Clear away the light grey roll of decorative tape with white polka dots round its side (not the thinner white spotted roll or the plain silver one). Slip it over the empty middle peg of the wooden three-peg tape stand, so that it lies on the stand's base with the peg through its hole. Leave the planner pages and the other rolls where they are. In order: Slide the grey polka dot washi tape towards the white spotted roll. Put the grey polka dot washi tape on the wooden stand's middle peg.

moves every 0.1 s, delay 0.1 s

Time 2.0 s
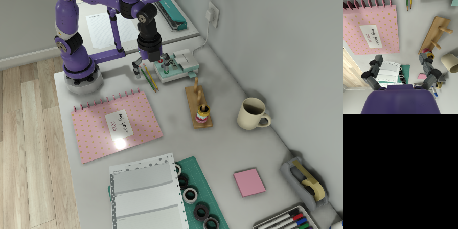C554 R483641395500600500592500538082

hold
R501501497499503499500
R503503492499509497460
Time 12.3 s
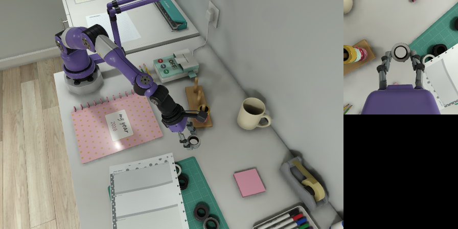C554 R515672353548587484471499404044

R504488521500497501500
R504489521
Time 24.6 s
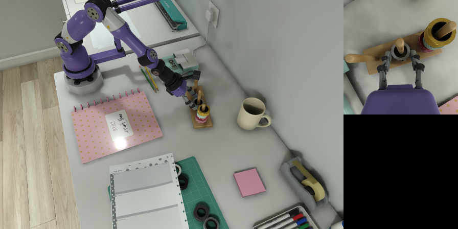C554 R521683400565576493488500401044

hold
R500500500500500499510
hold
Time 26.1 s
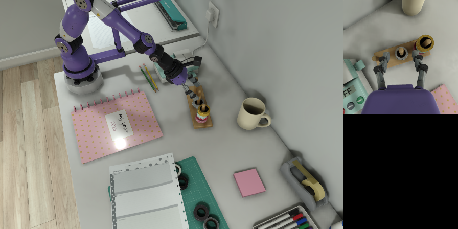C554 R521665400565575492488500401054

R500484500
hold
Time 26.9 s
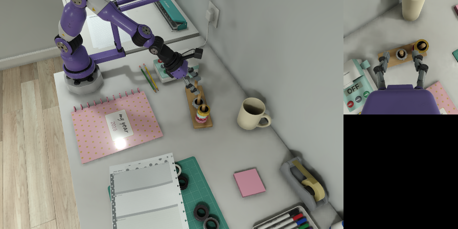C554 R521660400565575493488500401054

hold
hold
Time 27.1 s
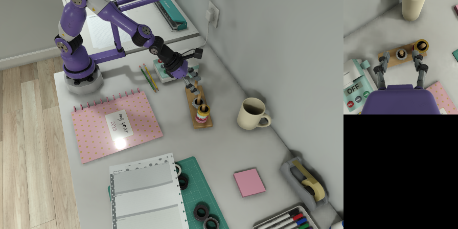C554 R521660400565575493488500401054

hold
hold
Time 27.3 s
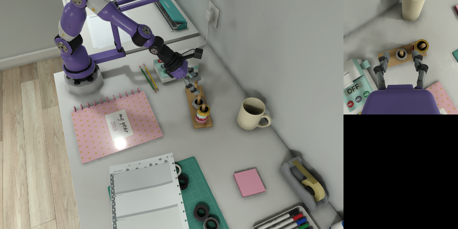C554 R521660400565575493488500401054

done
